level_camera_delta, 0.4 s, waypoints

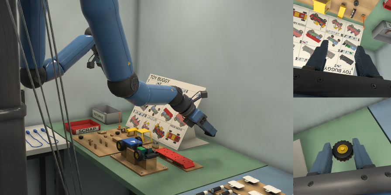R 266 474 1491, 71 67 22, 34 -6 -94, 43. L -134 308 1696, 37 87 34, -68 0 73, 56. Base. Camera 595, 1 23 97, 100 -2 0

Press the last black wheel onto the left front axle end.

R427517479468493560490 L500500500 B500500500
